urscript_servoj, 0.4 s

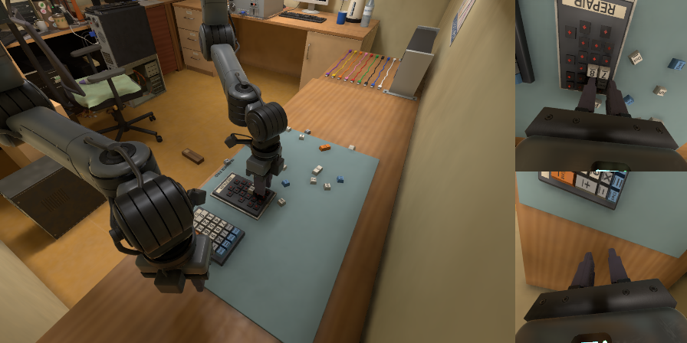R joints -14 2 -1 108 19 -95 43, 348 -270 100, 0 0 -100, 87 49 0, 28. L joints -4 2 -40 91 21 -87 19, 323 32 46, -1 0 -100, -1 100 0, 22. Torso joints 626. Base. Camera 526 -348 537, -36 61 -71, 85 52 2
servoj([-0.2415, 0.0276, -0.0197, 1.8880, 0.3326, -1.6512, 0.7478]) # right
rq_move(179) # right
servoj([-0.0782, 0.0367, -0.7014, 1.5903, 0.3686, -1.5123, 0.3396]) # left
rq_move(195) # left
set_torso([0.626])
set_base([0.000, 0.000, 0.0000])

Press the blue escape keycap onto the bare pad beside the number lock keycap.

servoj([-0.2414, 0.0270, -0.0194, 1.8870, 0.3325, -1.6503, 0.7475]) # right
servoj([-0.0708, 0.0564, -0.7089, 1.6503, 0.4172, -1.5687, 0.3945]) # left
rq_move(179) # left
set_base([0.000, 0.000, 0.0002])
